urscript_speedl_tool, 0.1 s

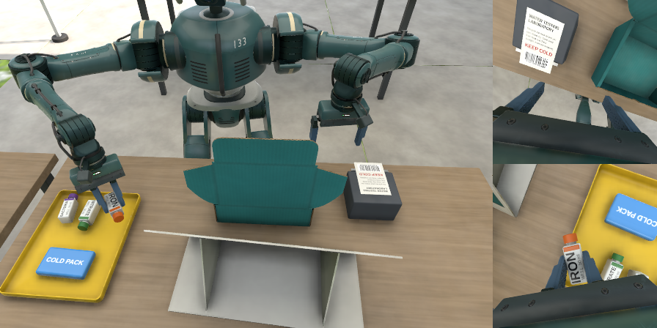R -354 651 486, 16 95 -27, -87 1 -50, 29. L 220 576 624, 0 100 0, -100 0 -7, 110. Base. Camera 731, -2 72 69, 100 3 0

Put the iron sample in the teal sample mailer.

speedl(in_tool([0.025, -0.244, -0.075, -0.15, -0.06, 0.55]), a=5) # right
rq_move(206) # right
speedl(in_tool([0.000, 0.000, 0.000, 0.00, 0.00, 0.00]), a=5) # left
rq_move(0) # left
set_base([0.000, 0.000, 0.00])
